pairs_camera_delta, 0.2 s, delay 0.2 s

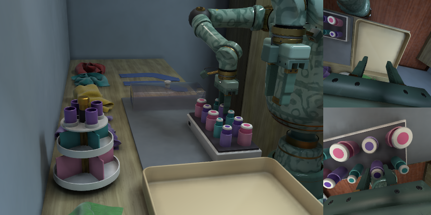R 234 4 1238, -3 93 36, -23 -36 91, 35. L 262 -29 743, -4 93 35, 22 35 -91, 53. Base. Camera 1331, 4 -93 -36

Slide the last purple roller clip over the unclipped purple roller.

R: position x=-2 y=+19 z=+8 rotation rx=-0.4 ry=-0.3 rz=+0.5 grip=+10 | L: position x=-1 y=+0 z=+0 | base forward=+0 left=+0 turn_left=+0.0
